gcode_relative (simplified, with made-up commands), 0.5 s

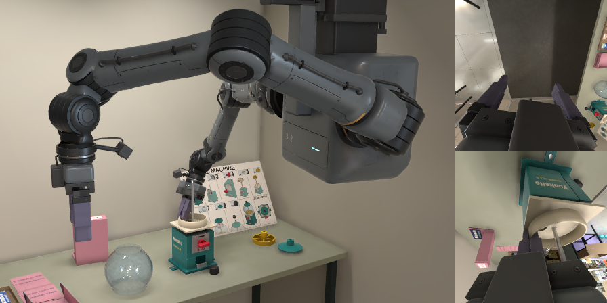R 180 -740 174, 41 27 -87, -56 83 0, 6. L 595 109 493, 0 0 -100, 0 -100 0, 94. Base. Camera 663 1119 864, -32 -92 -23, -94 33 1

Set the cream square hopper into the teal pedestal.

T1 G91 G1 X-0.3 Y-0.5 Z-11.5 A0.0 B0.0 C0.0 S0.0
